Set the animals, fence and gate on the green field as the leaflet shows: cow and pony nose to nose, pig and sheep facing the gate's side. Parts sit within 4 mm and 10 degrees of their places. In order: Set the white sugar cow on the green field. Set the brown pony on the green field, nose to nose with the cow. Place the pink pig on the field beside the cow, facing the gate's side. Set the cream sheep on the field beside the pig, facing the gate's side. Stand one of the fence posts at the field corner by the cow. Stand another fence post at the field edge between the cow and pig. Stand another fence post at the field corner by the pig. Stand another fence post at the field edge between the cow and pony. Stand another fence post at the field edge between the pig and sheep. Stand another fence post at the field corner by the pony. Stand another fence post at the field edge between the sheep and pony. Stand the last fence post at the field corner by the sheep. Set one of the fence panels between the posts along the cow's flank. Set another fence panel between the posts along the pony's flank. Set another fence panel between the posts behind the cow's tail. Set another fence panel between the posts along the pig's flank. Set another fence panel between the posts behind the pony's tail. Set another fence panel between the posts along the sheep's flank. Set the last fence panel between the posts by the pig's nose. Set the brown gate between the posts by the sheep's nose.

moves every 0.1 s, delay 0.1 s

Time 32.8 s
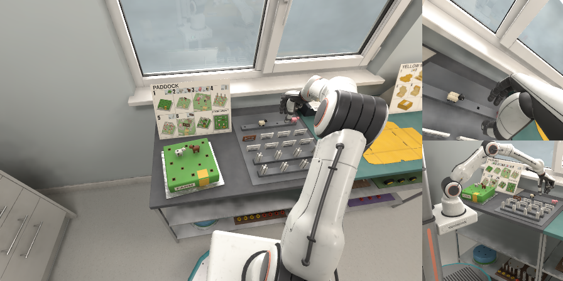C549 R605666437501600499504501600052t521530677i534603678m509603678r486557594l470556585e570563316

R535506516501489501500
R532507514502492501500
R524508511502496501500
R515506506501499500500
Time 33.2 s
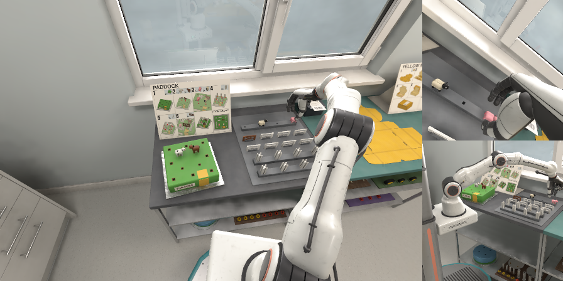C550 R619669444500600499486501599052t521530677i534603678m509603678r486557594l470556585e581582323

R506503502
hold
hold
hold
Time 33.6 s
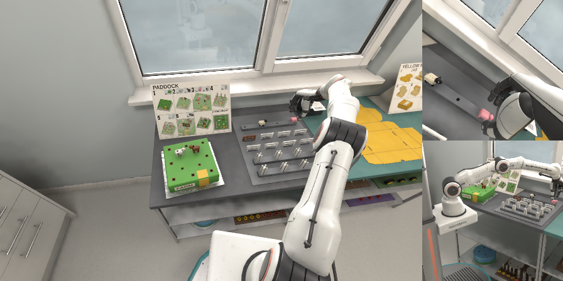C549 R623671446500600499485501599052t521530677i534603678m509603678r486557594l470556585e583588325

hold
hold
R498499499
hold
hold
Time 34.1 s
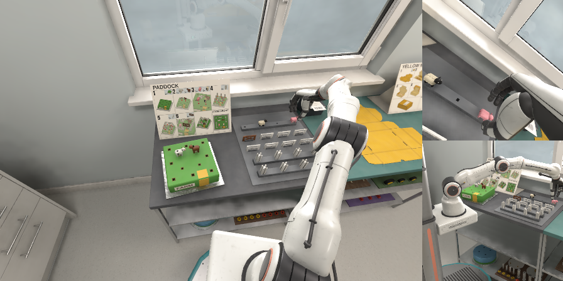C549 R623671446500600500485500599052t521530677i534603678m509603678r486557594l470556585e583588325

hold
hold
R499499499
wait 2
R500505500t500505500i500494500m500496500
R500511501
R500515500t500505500i500494500m500496500
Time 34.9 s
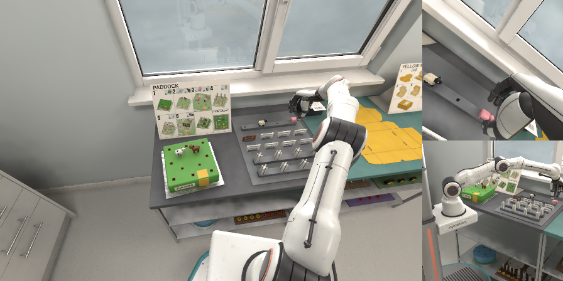C549 R623673446500600500485500599047t521532677i534600678m509601678r486557594l470556585e583589325

R500514500501499500500t500504500i500494500m500496500
R500514499t500504500i500494500m500496500
R500512499t500504500i500494500m500496500
R500505499t500504500i500494500m500496500
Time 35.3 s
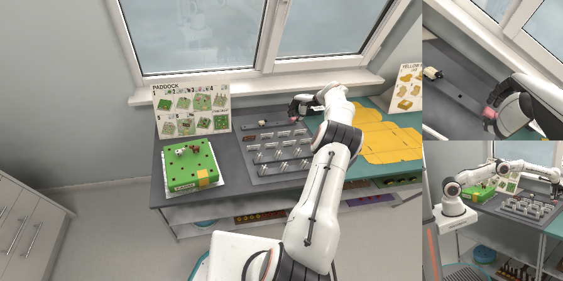C550 R623680446500600500484500599035t521537677i534592678m509596678r486557594l470556585e584592326

Rt500504500i500494500m500496500
Rt500504500i500494500m500496500
Rt500505500i500494499m500496500
Rt500505500i500493499m500496500
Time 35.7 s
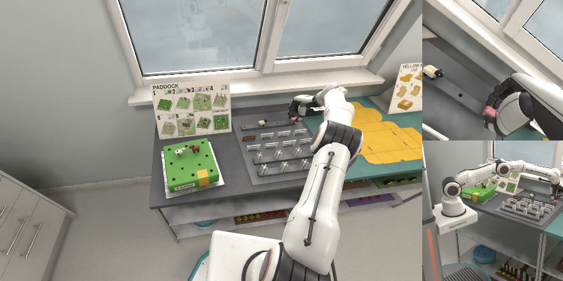C549 R623680446500600500484500599025t521542677i534585679m509591678r486557594l470556585e584593326

Rt500500499i499499500m500496501
Rt500499500i499500500m500496501
Rm500495500
R499498499t501501500i500498499m500499499
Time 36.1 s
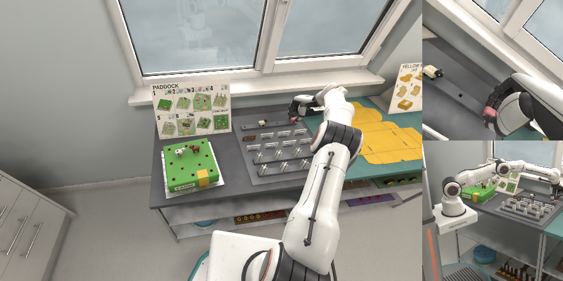C549 R623680446500600500484500599022t521542677i534584679m509586679r486557594l470556585e584593326

R499491499t501505499i500496499m500498498r500500499l500500499
R499483498t501509498i499494499m500497498r500500496l500500496
R494473496t501511497i499494498m500496498l501500496
R487470492500501500500r500500496l501501496
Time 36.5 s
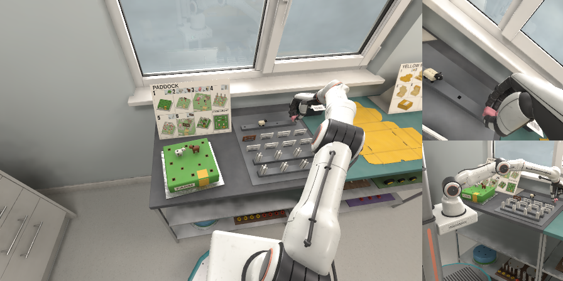C550 R623676446500600500484500599020t521543677i534583678m509585677r486557591l470556582e584591326

R477476487500502500500t501511498i499494498m500495499r500500496l501501496
R469487481500503500500t501510498r500500496
R462494478499504500500r500501496l500501497
R458495475499507500500r500501496l500501497
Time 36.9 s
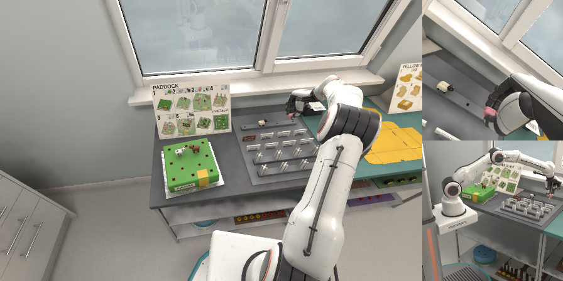C549 R610668439500600501489499599019t521544677i534583678m509585678r486557586l470557577e575569318

R455495473499509500500
R454496473499511500500r499501496l500501497
R457497475499512500500
R461497477499512500500
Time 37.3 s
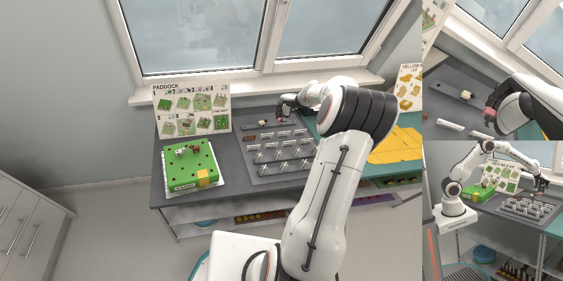C549 R593666429500600501504499600019t521544677i534582678m509584678r486558582l470558574e566556311

R465497479499511500500r500502499l500501498
R468498482499509501500
R473498485499508500500
R476498486498508500500r499502499
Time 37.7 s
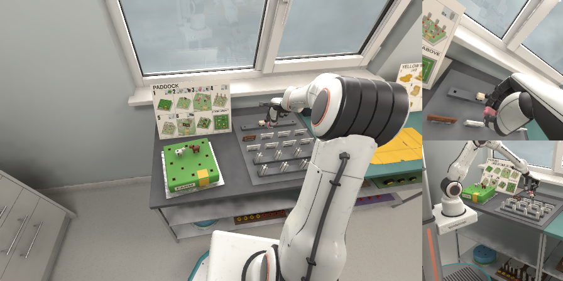C549 R578665420500600502520498598019t521544677i534582678m509584678r486560580l469560572e556546302

R475498486498507500500
R475498486499507500500
R475498485499508500500
R475498485499508500500
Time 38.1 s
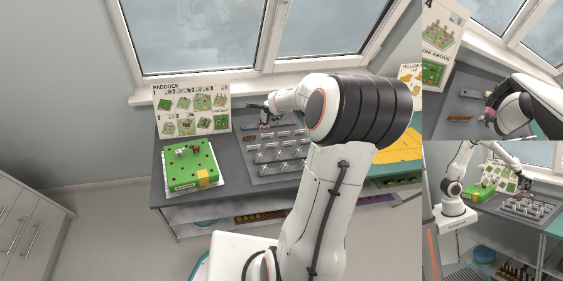C549 R568665414500600501532499595019t521544677i534582678m509584678r485561580l469560572e550542297

R472499483499509500500
R465498479499512500500
R459497476499513500500
R457497475500514500500
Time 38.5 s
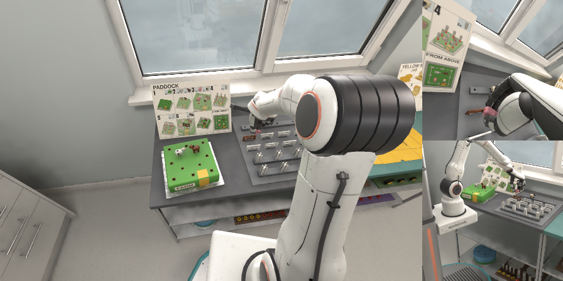C549 R554664406500600501547499588019t521544677i534582678m509584678r485561580l469560572e544539292

R456498474499515501500
R455498473499515501500
R455498473498515500500
R455498472498515500500
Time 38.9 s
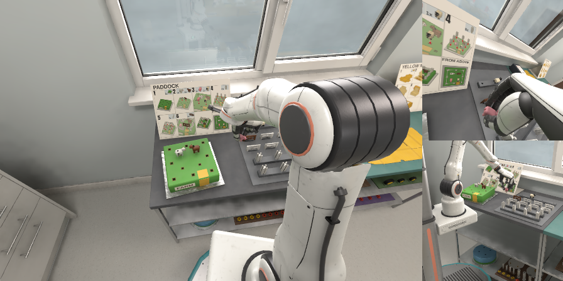C549 R535663395500600502566498576019t521544677i534582678m509584678r485561580l469560572e536536286

R455498473498514501500
R455498473498514501500
R455498473498515501500
R455498473498515501500
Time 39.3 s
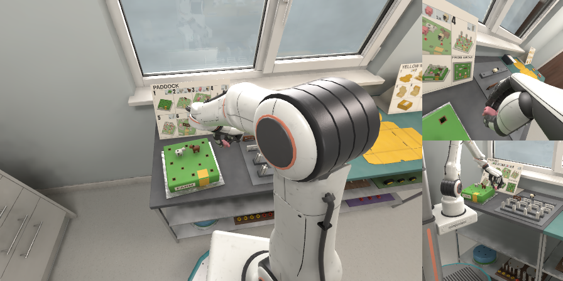C549 R515662384501600502581498559019t521544677i534582678m509584678r485561580l469560572e528536284

R454498472498515501500
R455498472498514501500
R455498473498513502500
R455498473498511502500
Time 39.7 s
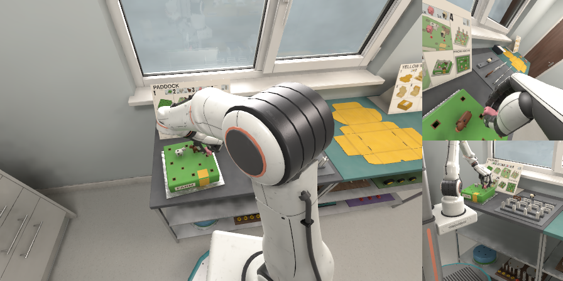C549 R495660372501600503592498540019t521544677i534582678m509584678r485561580l469560572e519539284

R455499472498510501500
R456500473498507501500
R460501476498504502500
R470503481498503502500
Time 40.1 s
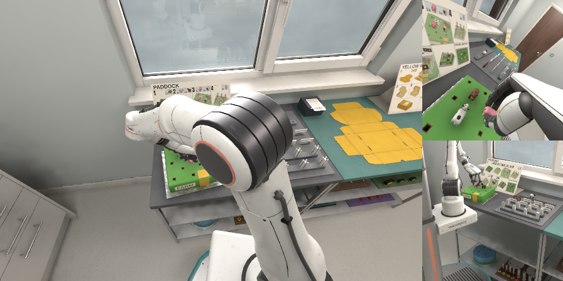C549 R474660360501600503596498527019t521544677i534582678m509584678r485561580l469560572e508543284

R481504487
R491503493498500501500
hold
hold
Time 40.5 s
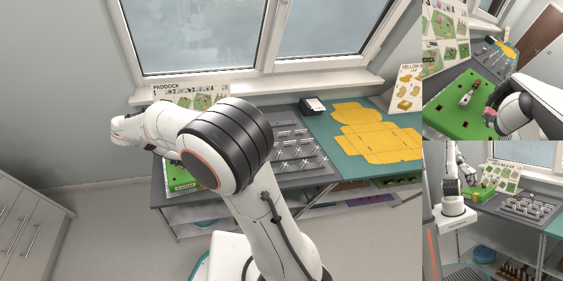C549 R469661356501600502597499526019t521544677i534582678m509584678r485561580l469560572e505545284

R501499500499500501500
hold
hold
hold
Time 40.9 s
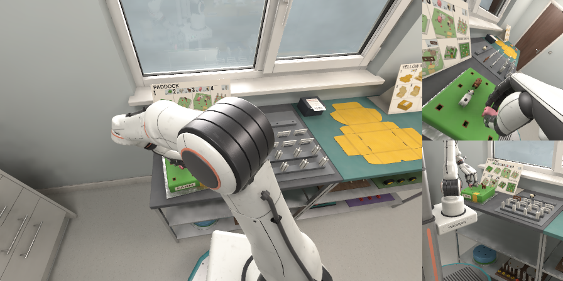C549 R468661357500600500597500526019t521544677i534582678m509584678r485561580l469560572e505545285

hold
R502499499
hold
R502499500
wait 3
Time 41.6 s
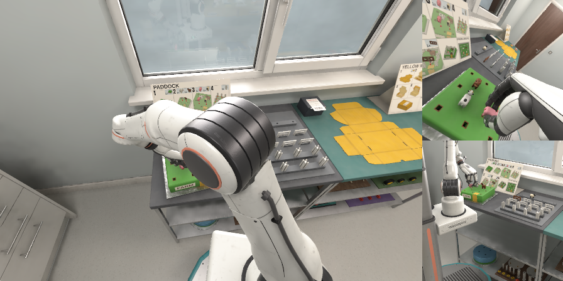C549 R469661357500600500597500526019t521544677i534582678m509584678r485561580l469560572e505545285

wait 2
R502501499500504501500
R503503499500507502500
R503505500500505502500
R501505500
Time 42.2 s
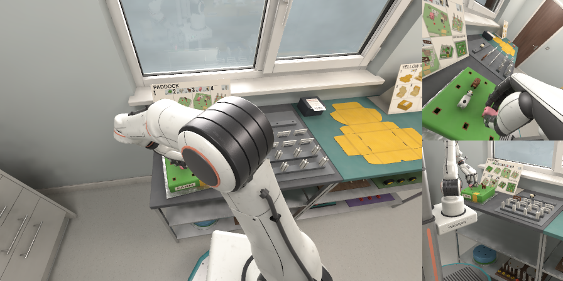C549 R469663357498600501598502519019t521544677i534582678m509584678r485561580l469560572e505545286

R501505499
R501505499
R501507499t500511497m500497498
R501507499
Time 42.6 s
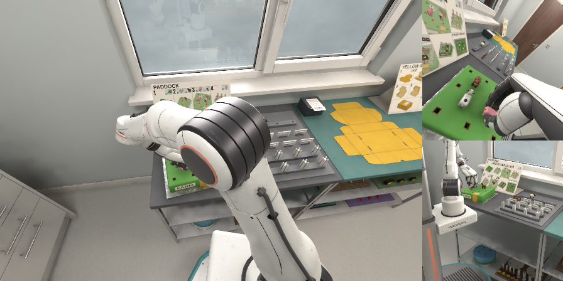C549 R469666357498600500598502519019t521544677i534582678m509585678r485561580l469560572e504546287

R501506499
R501504500
R501502499
R501500499
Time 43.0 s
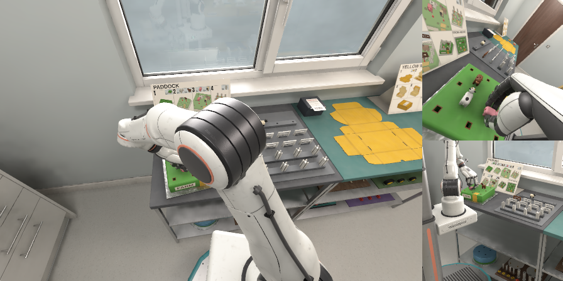C549 R469668357498600501598502519019t520544676i534583678m509585678r485561580l469560572e504547287

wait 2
Rt501505499i499497499m500498499
R501499499t501500500i500499500m500499500
R501498499t500499500i500501500m500501500
R501495499t500499500i500502500m500502500
R501487500t500498500i500503500m500503500
